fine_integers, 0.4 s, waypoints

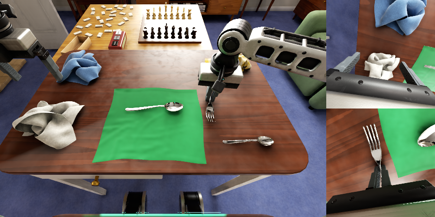R 436 -159 814, 0 0 -100, 13 99 0, 6. L 431 356 915, 0 0 -100, 0 -100 0, 110. Base. Head 0 54. Camera 113 0 1201, 58 0 -81, 0 -100 0
43572,-15922,81403,2054,31328,4,622,43079,35593,91476,-31411,-19,-8,11000,0,0,0,2,9497

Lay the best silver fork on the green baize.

43565,-15776,83362,2052,31329,5,17,43083,35574,91476,-31411,-20,-9,11000,-9,-1,1,22,9517
